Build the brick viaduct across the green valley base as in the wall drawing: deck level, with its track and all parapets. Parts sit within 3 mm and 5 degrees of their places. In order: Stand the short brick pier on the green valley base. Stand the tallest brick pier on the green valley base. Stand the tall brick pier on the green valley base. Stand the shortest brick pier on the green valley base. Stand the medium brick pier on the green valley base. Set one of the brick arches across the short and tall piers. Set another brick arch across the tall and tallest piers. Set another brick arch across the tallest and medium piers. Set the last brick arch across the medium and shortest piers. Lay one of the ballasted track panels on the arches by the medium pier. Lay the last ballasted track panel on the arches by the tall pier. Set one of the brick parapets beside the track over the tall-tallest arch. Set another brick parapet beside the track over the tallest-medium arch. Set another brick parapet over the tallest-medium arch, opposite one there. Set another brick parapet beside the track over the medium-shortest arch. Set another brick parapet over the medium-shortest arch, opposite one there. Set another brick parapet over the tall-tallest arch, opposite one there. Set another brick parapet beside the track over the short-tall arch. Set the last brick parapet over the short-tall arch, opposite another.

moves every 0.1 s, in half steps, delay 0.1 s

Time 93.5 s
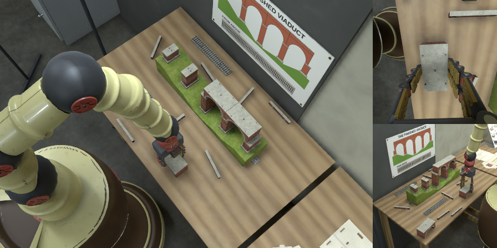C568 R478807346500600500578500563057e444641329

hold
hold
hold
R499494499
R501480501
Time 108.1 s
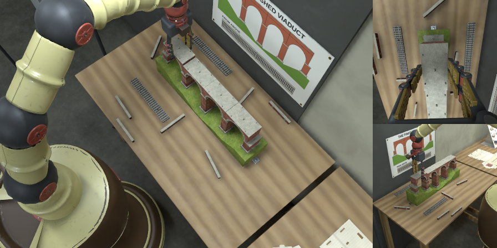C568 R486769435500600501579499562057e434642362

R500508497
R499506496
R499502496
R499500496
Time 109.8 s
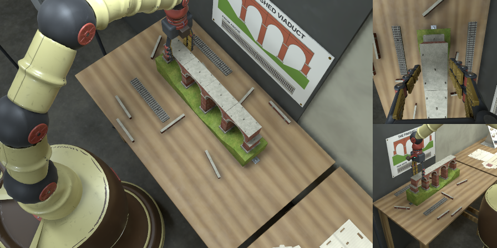C568 R486770435500600501579499562068e435643363

R491434502
R478438506500500500478
R456452505
R435476494499502501500
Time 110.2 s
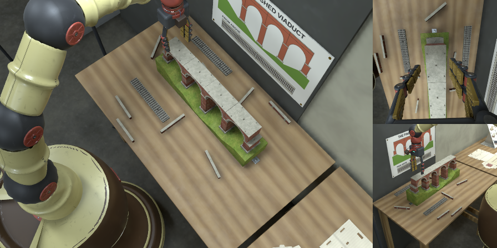C568 R482758436501600501578499562068e431638360

R419492479
R417514468
R428532465
R445556469
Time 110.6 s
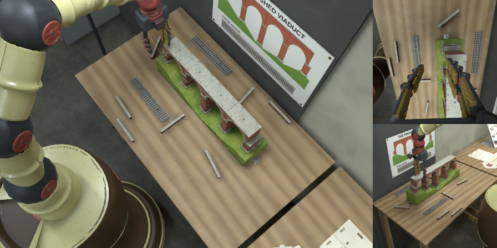C568 R466759432501600500579499561048e423632355

R457580477
R463592480
R464594478
R464594476
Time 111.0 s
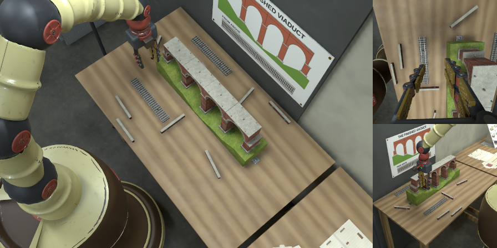C568 R456777427500600500579500561046e421636358

R464594476
R464590478
R468586480
R477574483503502500500
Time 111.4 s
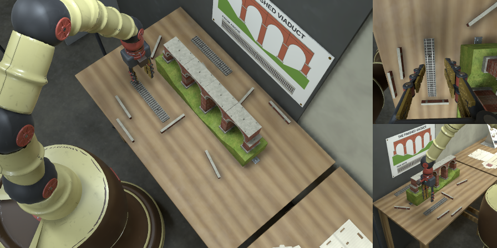C568 R449798423500600500579500561046e422644365

R484554488
R490530492
R496510496
hold
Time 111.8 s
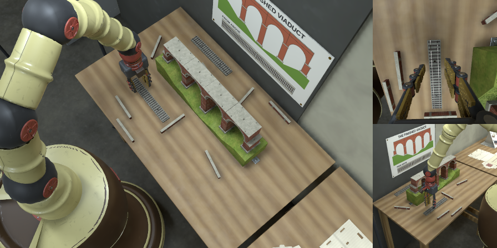C568 R446810421500600501580500561046e423651371

R500496497500500500500
R500496497
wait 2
R500506497
R500518497
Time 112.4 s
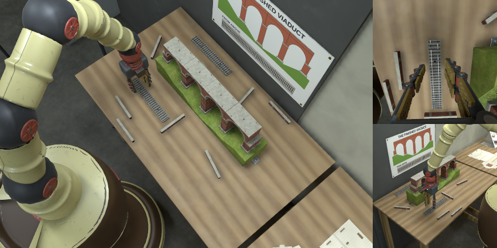C568 R446809421500600500580500561046e423651371

R500528497
R501530499
R500522497
R499512499
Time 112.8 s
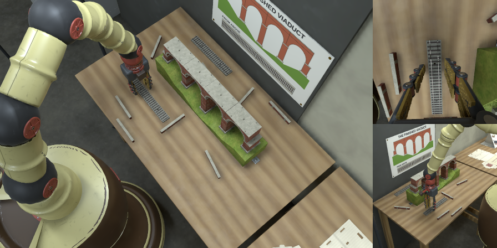C568 R446815421500600500580500561046e425655374

R497504497
hold
R500496497
R500496497500500500478
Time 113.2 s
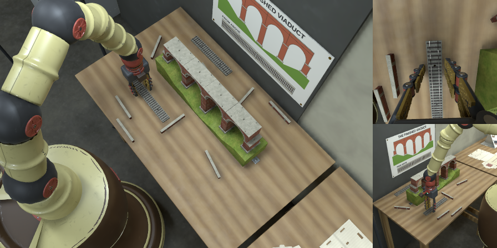C568 R446817421500600500580500561046e425656375

hold
hold
hold
hold
hold
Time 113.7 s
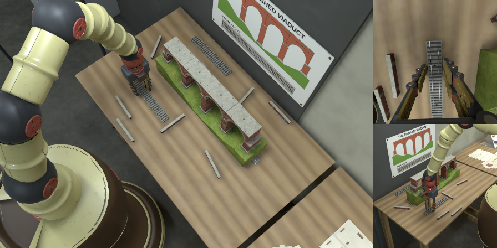C568 R446817421500600500580500561034e425656375

hold
hold
R501494499
R504480499
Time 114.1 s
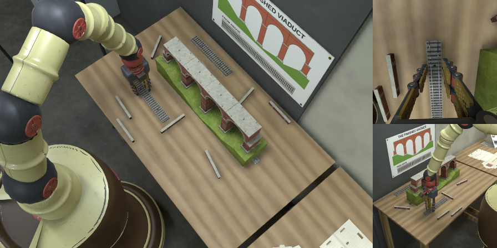C568 R446817421500600500580500561033e425656375

R507460499
R515438502
R524422505
R532410509
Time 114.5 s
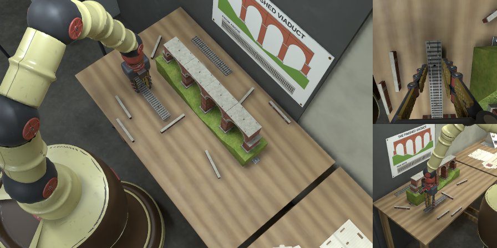C568 R448810422500600501580500561033e425652371

R538406509
R541406509
R541406509500498500500
R539406510
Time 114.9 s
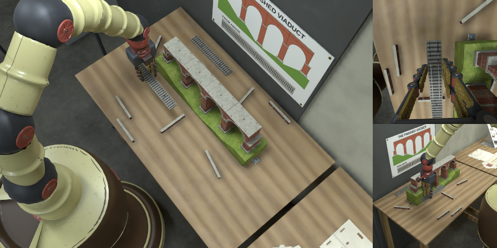C568 R455791424500600501580500561033e424642363

R539406510
R542408511
R546416512
R556434514
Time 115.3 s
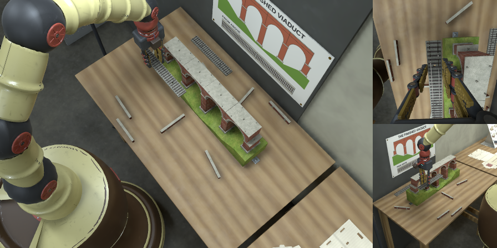C568 R464771427500600501579499561033e424635356

R567454517
R573478520499498499500
R573494520
R556504514
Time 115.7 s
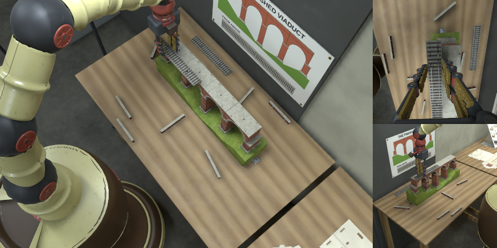C568 R478761431500600500579500562033e429636357

R534506507501500499500
R514502501
hold
hold
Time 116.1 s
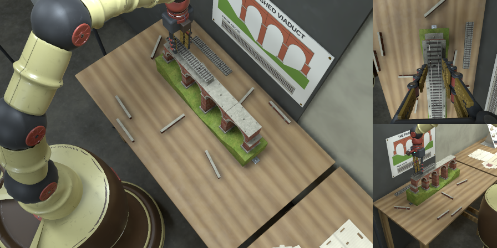C568 R487763434500600500578500562033e434639360

hold
R500506497
R500512497
R499512496
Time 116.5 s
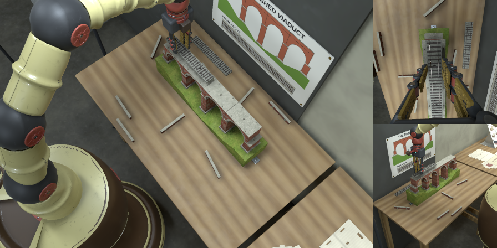C568 R487763434500600501578500562033e434640360

R497508497
R497506497
R500504497
R500504497
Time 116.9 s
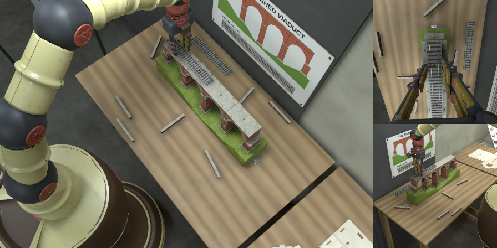C568 R487766434500600500579500562033e434641361

R500502497
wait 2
R499498496500500500510
R499498496500500500509
hold
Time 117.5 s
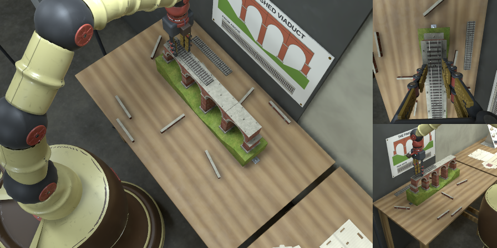C568 R487767434500600500579500562033e435641361

hold
R500498497
hold
R501488499
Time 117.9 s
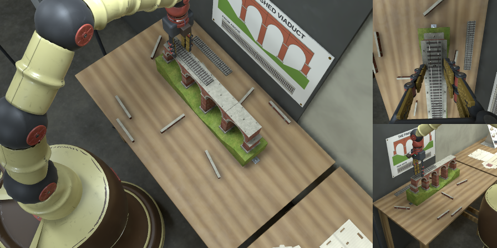C568 R487768434500600500579500562042e435641361

R503474500
R514464504501500499504
R532462509
R553472520
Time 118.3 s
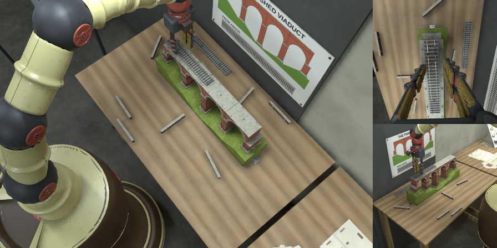C568 R489762435501600501578499562042e434640361

R569492529
R574516530
R567538526
R553556520
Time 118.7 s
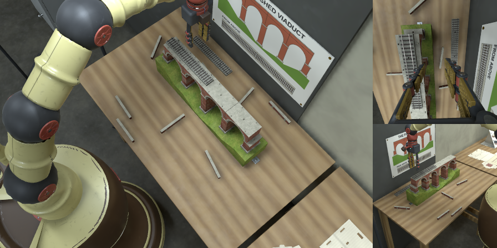C568 R504763441500600500579500562046e442647366

R542574516503498497500
R538582515
R538586512
R538588512
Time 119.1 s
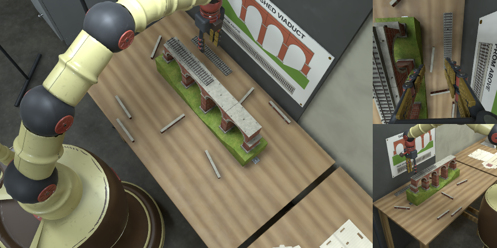C568 R513780446500600501578500563046e451660373

R536588513
R533584513503500497500
R533580513
R528566510
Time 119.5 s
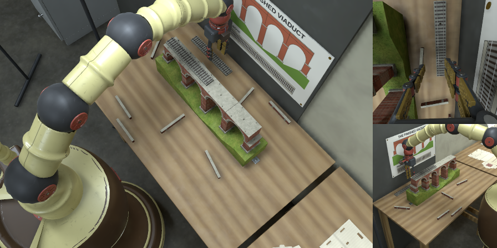C568 R521799449500600501578499563046e459676378

R520550507
R511526503
R504508499
hold
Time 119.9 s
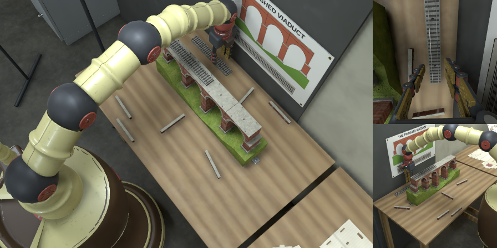C568 R526809451501600501578499563046e463688381

hold
hold
R497508497
R497520497
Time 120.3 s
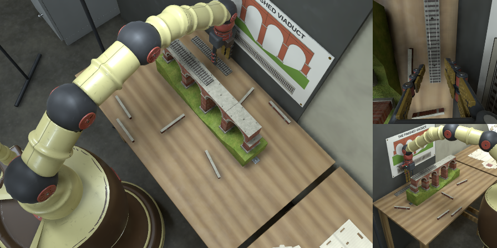C568 R526809451501600502578498563046e463688381

R499528496
R500526497
R500520497
R497514497
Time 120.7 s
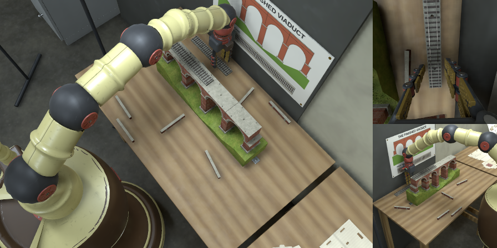C568 R526816451501600502578498563046e464691382

hold
hold
hold
R500496497500500500478
